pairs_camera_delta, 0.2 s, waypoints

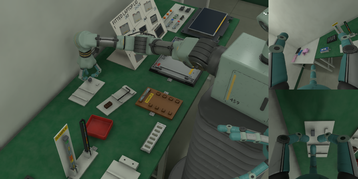R -236 -66 1569, -1 70 72, 50 62 -60, 25, tips 0 -20 133, 18 10 133, -18 10 133. L 231 144 734, -99 6 9, 5 -50 87, 142, tips 0 82 147, 71 -41 147, -71 -41 147. Base. Camera 1881, 0 -70 -72

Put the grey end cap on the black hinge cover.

R: position x=-1 y=+10 z=+11 rotation rx=+0.0 ry=-0.3 rz=-0.4 grip=+1 thumb thumb_x=+0 thumb_y=+0 thumb_z=+0 index index_x=+0 index_y=+0 index_z=+0 middle middle_x=+0 middle_y=+0 middle_z=+0 | L: position x=+0 y=+0 z=+0 rotation rx=+0.0 ry=-0.1 rz=+0.0 | base forward=+0 left=+0 turn_left=+0.0
